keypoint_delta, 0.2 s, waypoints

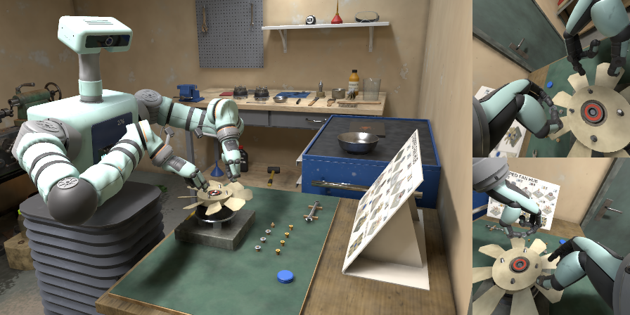R -119 411 972, 31 87 38, 75 2 -66, 21, tips 13 16 104, 13 62 106, 5 36 62. L -28 412 1004, 0 100 0, -34 0 94, 5, tips 15 -26 90, 15 -49 91, 5 -37 54. Base. Camera 583, -1 32 95, 100 4 0

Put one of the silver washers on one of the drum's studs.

R500500500497500502503500496t500500500i500500500m500500500 L488515498500501495498501504t501498499i501503498m500500501 B500500500
